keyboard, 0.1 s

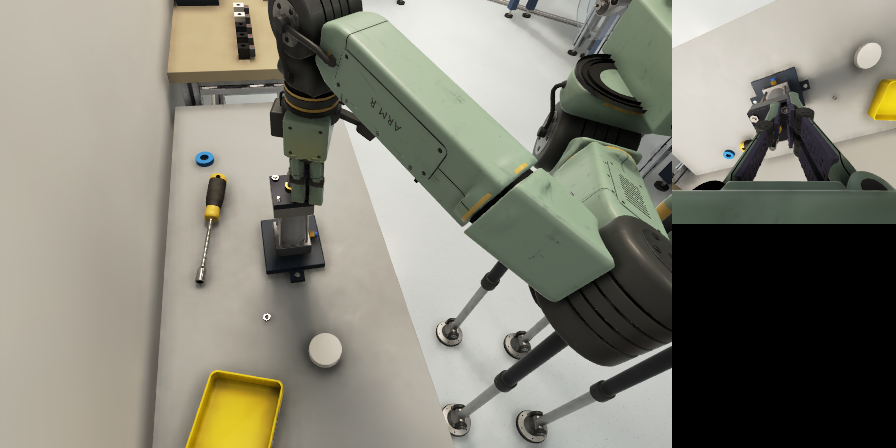R -5 421 398, 0 100 0, -13 0 -99, 7. Base. Camera 584, 6 78 62, 100 -8 0

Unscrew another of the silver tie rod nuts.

> a1 r1 q13 x2
